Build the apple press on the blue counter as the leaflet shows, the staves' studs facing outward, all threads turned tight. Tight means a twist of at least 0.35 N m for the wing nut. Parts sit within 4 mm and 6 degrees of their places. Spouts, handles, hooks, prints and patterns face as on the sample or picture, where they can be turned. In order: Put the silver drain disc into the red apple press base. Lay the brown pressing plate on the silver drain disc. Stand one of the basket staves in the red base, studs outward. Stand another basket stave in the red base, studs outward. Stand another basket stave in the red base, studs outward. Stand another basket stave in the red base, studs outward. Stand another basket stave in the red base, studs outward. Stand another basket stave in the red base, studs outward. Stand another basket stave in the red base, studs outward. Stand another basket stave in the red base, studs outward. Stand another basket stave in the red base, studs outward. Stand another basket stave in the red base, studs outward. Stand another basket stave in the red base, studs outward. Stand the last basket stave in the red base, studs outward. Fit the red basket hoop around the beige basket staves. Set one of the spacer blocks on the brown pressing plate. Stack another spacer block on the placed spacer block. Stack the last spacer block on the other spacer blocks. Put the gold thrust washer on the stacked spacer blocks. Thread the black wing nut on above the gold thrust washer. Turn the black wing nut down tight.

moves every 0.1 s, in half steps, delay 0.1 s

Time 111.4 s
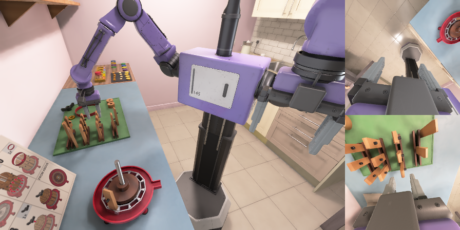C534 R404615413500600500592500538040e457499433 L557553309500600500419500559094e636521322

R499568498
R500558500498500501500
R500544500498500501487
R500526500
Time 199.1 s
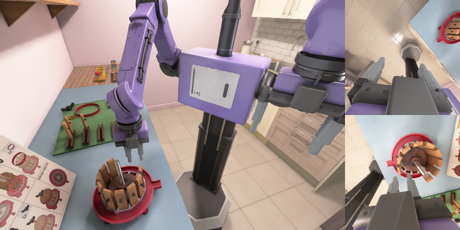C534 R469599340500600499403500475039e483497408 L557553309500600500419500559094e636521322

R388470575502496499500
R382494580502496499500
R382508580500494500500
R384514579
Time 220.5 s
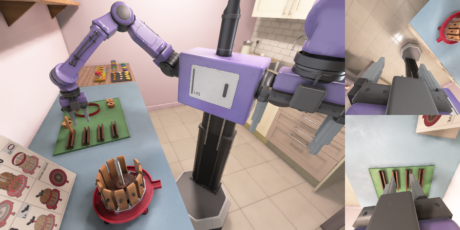C534 R395608397500600500413500451040e446508446 L556553309500600500419500559094e636521322

R388502579501510502500
R389504581501510502500
R387504580501510502500
R388508579500510500500
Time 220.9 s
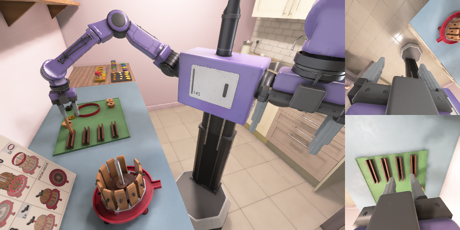C534 R379608408500600500411500455040e441514450 L556553309500600500419500559094e636521322

R392512577500510500500
R414524563500510500500
R439532543501508502500
R468528520
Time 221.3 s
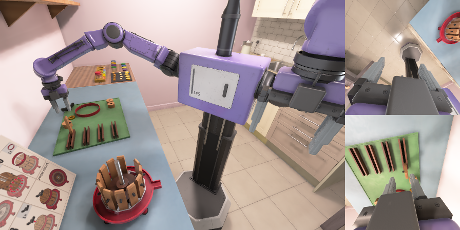C534 R362611420501600500408501460040e435525450 L556553309500600500419500559094e636521322

hold
hold
hold
R500500500
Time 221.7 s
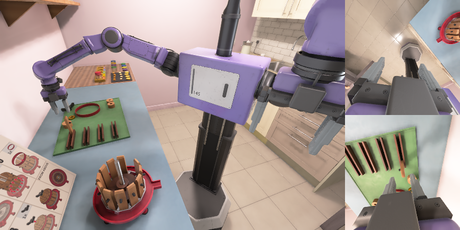C534 R359613422500600500408500462040e433530449 L557553309500600500419500559094e636521322

hold
R498514501
R499534498500498500500
R499556498
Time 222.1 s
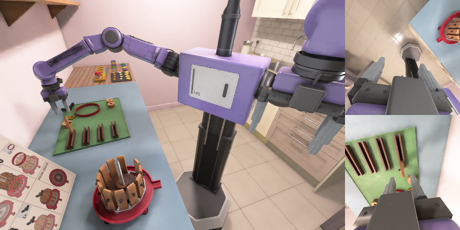C534 R359614422500600500408500462040e433530449 L556553309500600500419500559094e636521322

R499568498
R497566499498498501500
R498554501
R500536500498498501487
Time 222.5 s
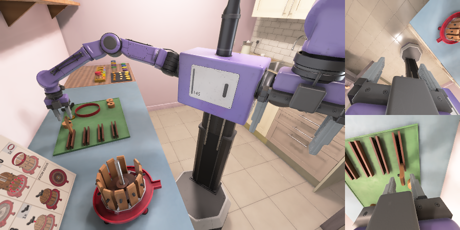C534 R359625422500600500408500460040e431535447 L556553309500600500419500559094e636521322

hold
R502508499
R500502500
hold
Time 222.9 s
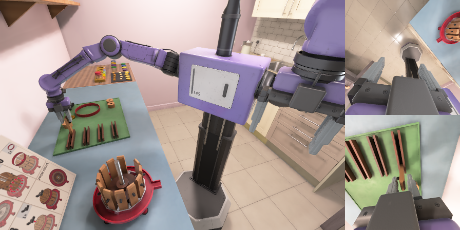C534 R359628422500600500408500460027e431537447 L556553309500600500419500559094e636521322

hold
R500500500500500500472
hold
hold
hold
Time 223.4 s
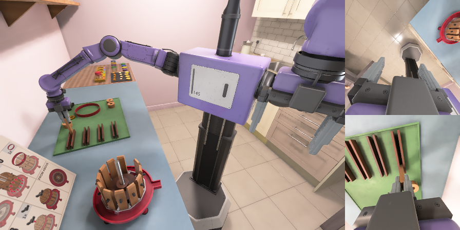C534 R359629422500600500408500460011e430538447 L556553309500600500419500559094e636521322

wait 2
R503472501
R506444499500498500500
R525416484500492500500
R552410466500484500500e528424525
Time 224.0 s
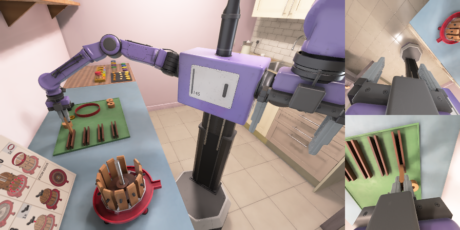C534 R359625422500600499409500460011e431535448 L556553309500600500419500559094e636521322

R579420444500478500500e536416523
R599436431502476499500e541418516
R608450423502476499500
R612456421501476497500
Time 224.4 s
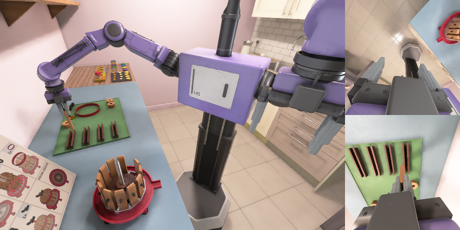C534 R369612415499600499413499450011e437522451 L557553309500600500419500559094e636521322

R612458421501476497500
R613456423501474497500
R613456423500474500500
R613456423500474500500
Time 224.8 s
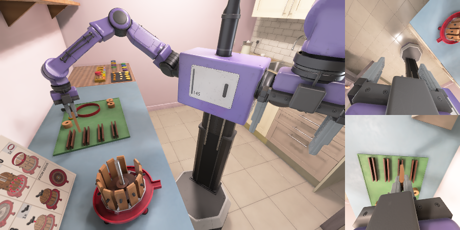C534 R390604400500600500422500437011e446508450 L556553309500600500419500559094e636521322

R612456421499474498500
R613458420499474498500
R611458419499474498500e536468478
R612458421499476498500e535470476
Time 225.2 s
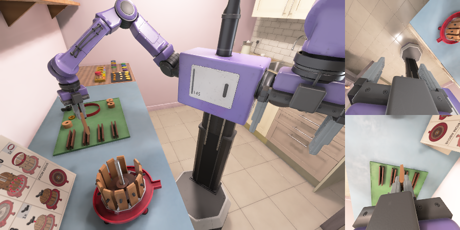C534 R406598389499600500431500428011e451503448 L557553309500600500419500559094e636521322

R612456421501476497500e534472471
R612456421502476499500e535474469
R612456421500474500500e535476464
R612458421500474500500
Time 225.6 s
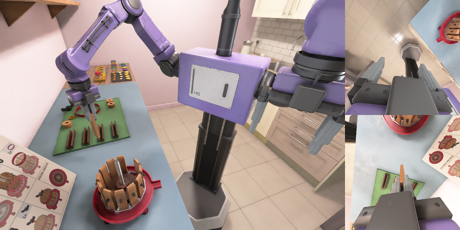C534 R424590376500600500441500419011e457498443 L556553309500600500419500559094e636521322

R612458421499474498500
R612458421499476498500
R610458422499476498500
R610462422499476498500
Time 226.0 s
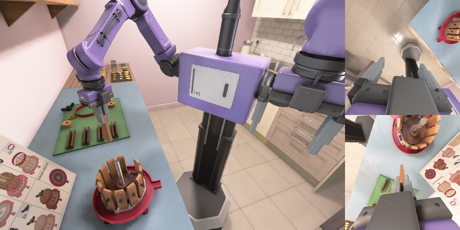C534 R445583361499600500455500411011e465493434 L556553309500600500419500559094e636521322

R602490429499474498500
R590526435499476498500
R561574457500480500500
R530610476
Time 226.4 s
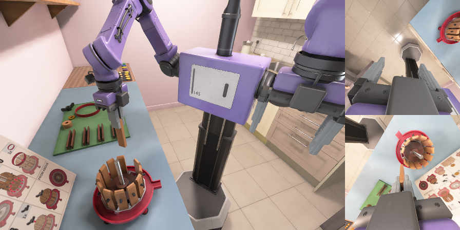C534 R461582350500600500468500405011e469494425 L557553309500600500419500559094e636521322

R508634493
R498638501499498498500
R497620504
R499594503
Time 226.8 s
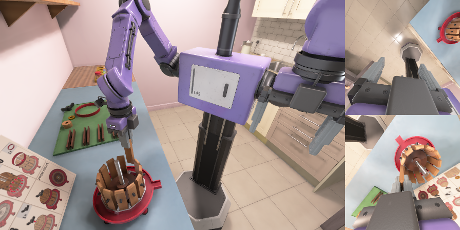C534 R464602347500600501472501404011e467500415 L556553309500600500419500559094e636521322

R499556503
R500528500
R498508501
hold
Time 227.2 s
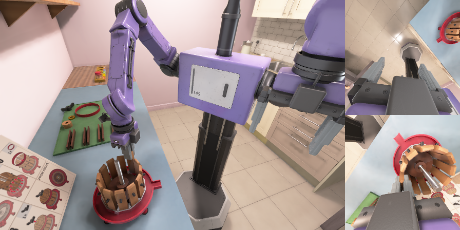C534 R464612348500600500472500404011e466503411 L557553309500600500419500559094e636521322

hold
hold
hold
R502504499500502500500
R501510497498504501500
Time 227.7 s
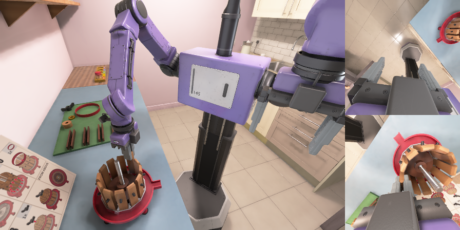C534 R463612348500600500472500404011e466503412 L556553309500600500419500559094e636521322

R501518497
R499522498
R500526500
R500528500
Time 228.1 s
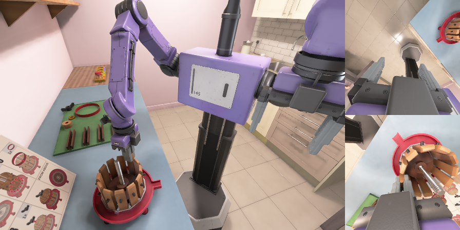C534 R463615347500600500471500404011e466504410 L556553309500600500419500559094e636521322

R500526500500500500500
R500520500
hold
R500506500
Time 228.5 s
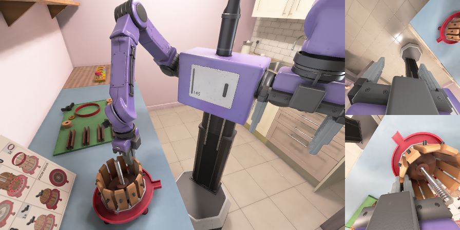C534 R463619347499600500471500404011e466506408 L556553309500600500419500559094e636521322

hold
hold
R500500500500500500515
hold
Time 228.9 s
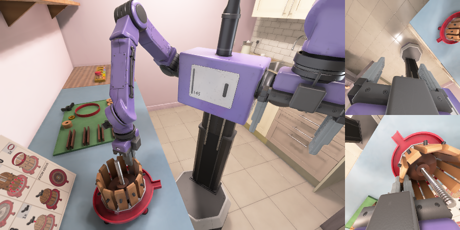C534 R463619347500600500471500404019e466506407 L556553309500600500419500559094e636521322

hold
hold
hold
hold
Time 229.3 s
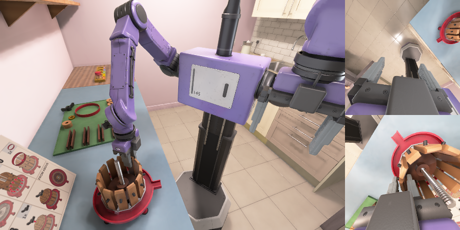C534 R463620347499600500471500404026e466506407 L557553309500600500419500559094e636521322

hold
hold
R502472499
R499442503500502500500
R487412521500510500500
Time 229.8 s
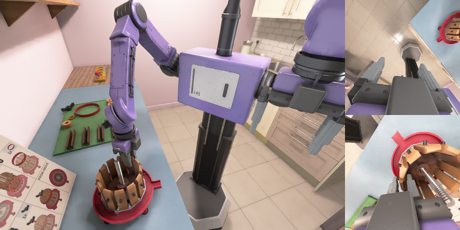C534 R463616347500600500470500405026e466504409 L556553309500600500419500559094e636521322

R472406548500518500508
R450428579500526500500
R434462604502530499500
R423494617502532499500
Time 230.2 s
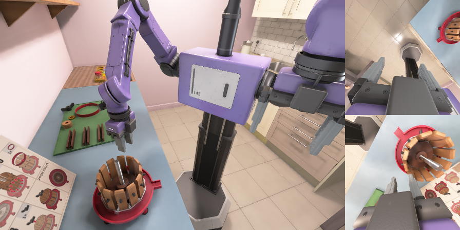C534 R457603358499600500459499409034e466496423 L557553309500600500419500559094e636521322

R419514621502532499500
R419524621500532500500
R419528621501532502500
R419530621501532502500
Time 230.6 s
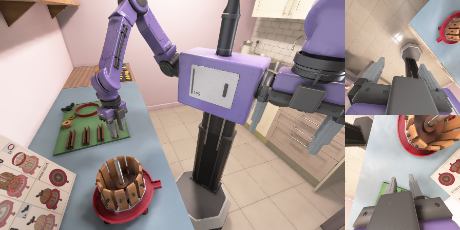C534 R444606377500600499443500418034e463494437 L556553309500600500419500559094e636521322

R420530623503534501500
R419530621502534499500
R419530621502532499500
R419532621500532500500
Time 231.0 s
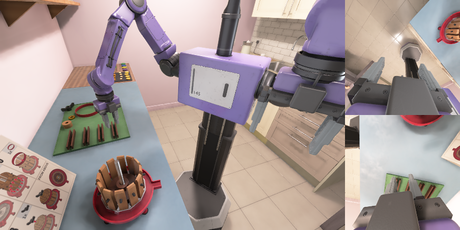C534 R431611397501600500428500430034e460495447 L557553309500600500419500559094e636521322

R420532623501532502500
R420532623501532502500e491512533
R420530623503532501500e492508509
R419530621503532501500e491508492
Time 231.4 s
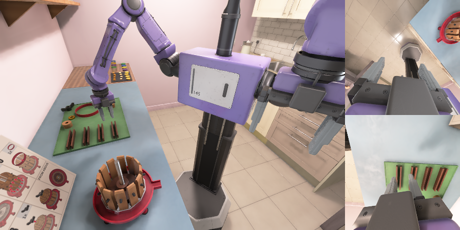C534 R418616417501600499417500444034e457498455 L556553309500600500419500559094e636521322

R419528621503534501500e483510487
R419528621501532502500e475518489
R420530623501532502500e469526497
R417530622501532502500e463534507
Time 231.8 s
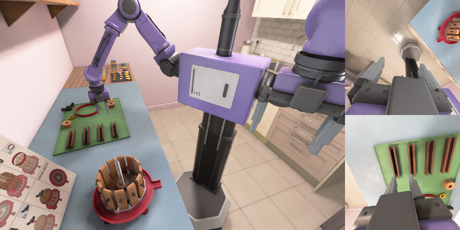C534 R405621436501600499408501461034e454500454 L556553309500600500419500559094e636521322

R419530621501532502500e459544521
R419528621503532501500e455548523
R421530620503532501500e457554529
R421528620501532502500e456560536
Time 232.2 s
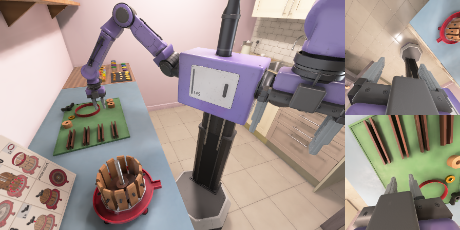C534 R391626456501600500402501478034e447508457 L556553309500600500419500559094e636521322

R421530620501532502500e458568544
R421534620501532502500
R424540614501532502500
R441546591501528502500
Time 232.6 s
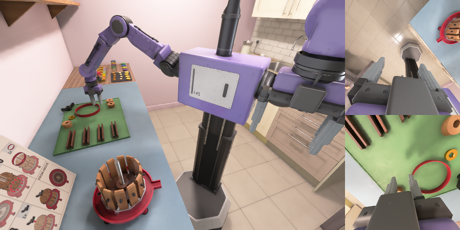C534 R378631476501600500400501496034e440521465 L557553309500600500419500559094e636521322

R459548562501522502500
R479536532
R492518514501506502500
hold
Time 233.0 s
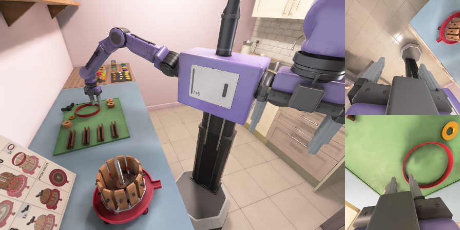C534 R373638484500600500400500506034e436530469 L556553309500600500419500559094e636521322

R500500500
hold
hold
R500520500
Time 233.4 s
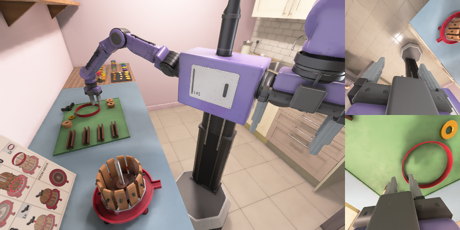C534 R373638484500600500400500506034e436530469 L557553309500600500419500559094e636521322

R499538498
R500556500
R497558499
R498550501500502500500
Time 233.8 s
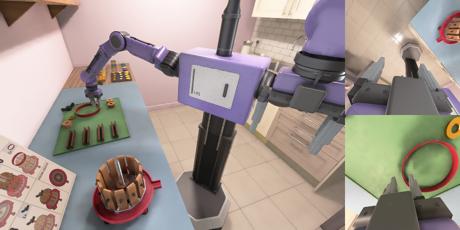C534 R373644484500600500400500506034e435534470 L557553309500600500419500559094e636521322

R498538501
R500522500
R499510498
hold
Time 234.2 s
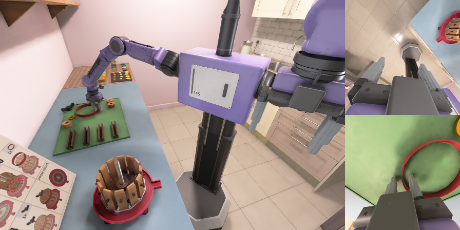C534 R372650484500600500400500507034e434539471 L556553309500600500419500559094e636521322

hold
hold
R500500500500500500486
hold
hold
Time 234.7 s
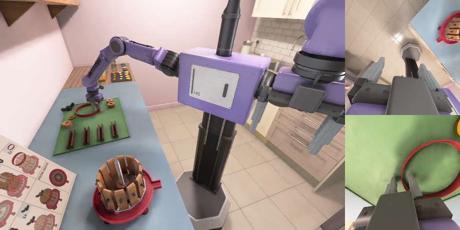C534 R372650484500600500400500507020e434540471 L556553309500600500419500559094e636521322

hold
R500500500500500500480
hold
hold
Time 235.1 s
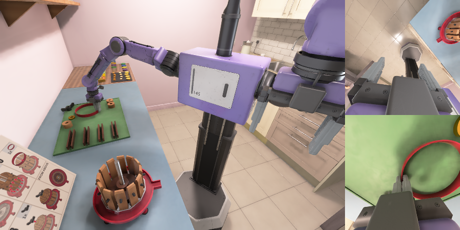C534 R372650484500600500400500507004e434540471 L556553309500600500419500559094e636521322

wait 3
R504474495
R509444488
R523414464500502500500
R540402441501504502500
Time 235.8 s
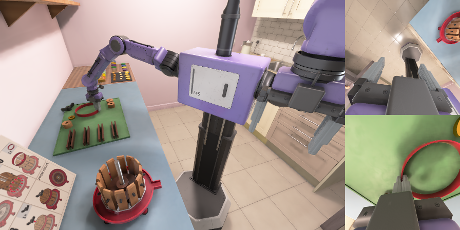C534 R373646483501600500400501507004e435533469 L556553309500600500419500559094e636521322

R558404415
R568416400501504502500
R572434391499504503500
R574448387498504501500
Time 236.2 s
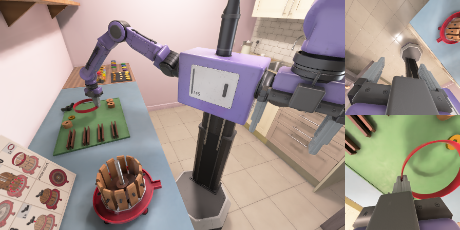C534 R382632470501600501400501510004e441516459 L557553309500600500419500559094e636521322

R575454384498504501500
R578456382500504500500
R580458381501504502500
R580458381501504502500
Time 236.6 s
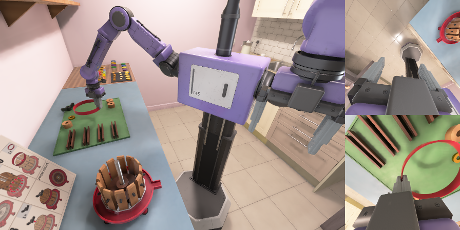C534 R394625451501600500401501512004e449504448 L556553309500600500419500559094e636521322

R579460380499504503500
R577460381498504501500
R578460382498504501500
R577460383498504501500e572466432
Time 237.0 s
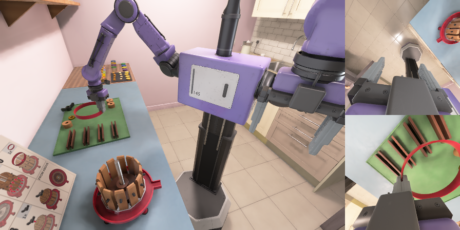C534 R406620434501600500401500515004e457498440 L556553309500600500419500559094e636521322

R578458382499504503500e577470433
R577458381499504503500
R579460380501504502500
R578460382
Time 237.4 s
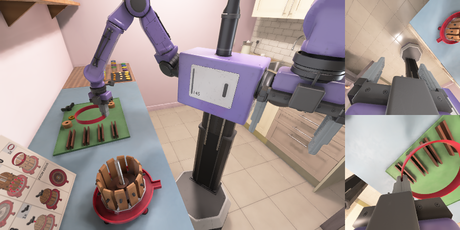C534 R418613415501600500402501517004e469493429 L556553309500600500419500559094e636521322

R578460382500504500500
R578460382498504501500
R577460381
R578460382499504503500e579500460
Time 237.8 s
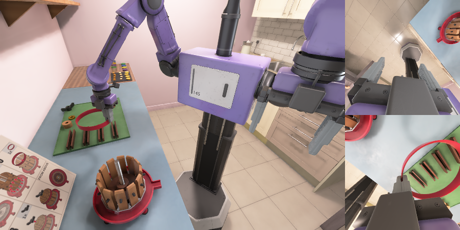C534 R433607393501600500402501520004e484490420 L556553309500600500419500559094e636521322

R578460382499504503500e577506461
R580460381499504503500e563506469
R579460380498504501500e535504485
R579460380e510502494
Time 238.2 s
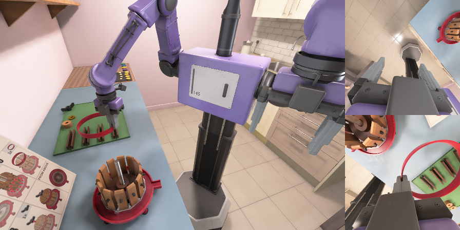C534 R444601376501600501403501523004e493491415 L556553309500600500419500559094e636521322

R577460381498504501500e494504497
R578460382e483506491
R577462381499504503500e484514479
R579468380499504503500e482520469
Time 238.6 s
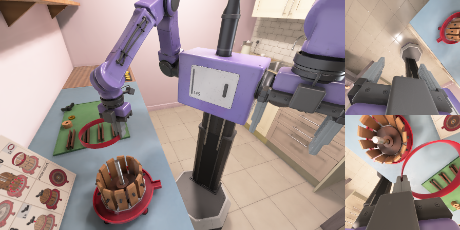C534 R458595354501600501403501525004e493492413 L556553309500600500419500559094e636521322

R579482380e481532454
R577500383498504501500e479542443
R567536398498504501500e479552434
R555570418498504501500e475560431
